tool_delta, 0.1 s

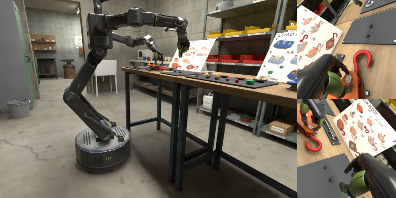R 231 3 1204, 0 100 0, 41 0 91, 14, tips 15 26 124, 15 68 125, 6 44 74, -10 40 66, -21 39 60. L 91 74 1428, -1 100 1, -99 -1 16, 14, tips 13 -26 125, 18 -67 125, 7 -44 75, -10 -41 66, -21 -40 60. Base. Camera 996, 0 26 96, 100 -1 0

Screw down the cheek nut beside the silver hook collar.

R500500500500500500501t500500500i500500500m500500500r500500499l500499499 L500500500500500500488t504489498i498511498m500500500r500500500l500500500 B500500500
